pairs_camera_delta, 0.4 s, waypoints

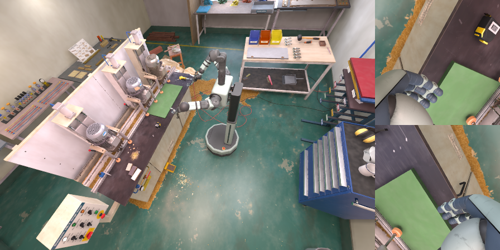R -12 -579 1953, -97 -10 23, 14 55 82, 81, tips 13 -10 103, 17 89 104, 3 89 105, -10 90 102. L -193 -175 1734, -84 -37 40, -15 -55 -82, 50, tips 13 -8 104, 18 -70 105, 3 -71 105, -10 -71 102. Base. Camera 1515, -15 -53 -83

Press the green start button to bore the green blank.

R: position x=+0 y=+0 z=+0 rotation rx=+0.1 ry=+0.0 rz=+0.0 thumb thumb_x=+0 thumb_y=+1 thumb_z=+0 index index_x=+0 index_y=+0 index_z=+0 middle middle_x=+0 middle_y=-1 middle_z=+0 ring ring_x=+0 ring_y=+0 ring_z=+0 | L: position x=+0 y=+0 z=+0 rotation rx=+0.1 ry=+0.0 rz=+0.0 grip=+1 thumb thumb_x=+0 thumb_y=+0 thumb_z=+0 index index_x=+0 index_y=+0 index_z=+0 middle middle_x=+0 middle_y=+0 middle_z=+0 ring ring_x=+0 ring_y=+0 ring_z=+0 | base forward=+2 left=+59 turn_left=+0.1
